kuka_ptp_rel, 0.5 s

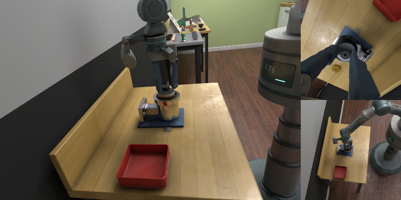R joints 1 47 91 0 41 95, 637 -6 131, 0 0 -100, 99 -10 0, 34. Torso joints 323. Base. Camera 798 567 389, -18 -88 -45, -96 26 -14

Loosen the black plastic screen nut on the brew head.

PTP_REL {A1 1.05, A2 -0.92, A3 2.03, A4 0.42, A5 -1.17, A6 52.96}
